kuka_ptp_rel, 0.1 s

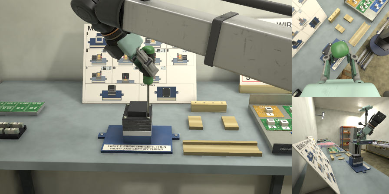R joints 31 99 164 164 -38 -108 99, 612 -490 236, -47 -40 -79, -65 76 0, 32. Torso joints 608. Base. Camera 566 285 505, 6 -91 -41, -100 -6 -2

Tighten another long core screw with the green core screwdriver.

GRIP(26.5)
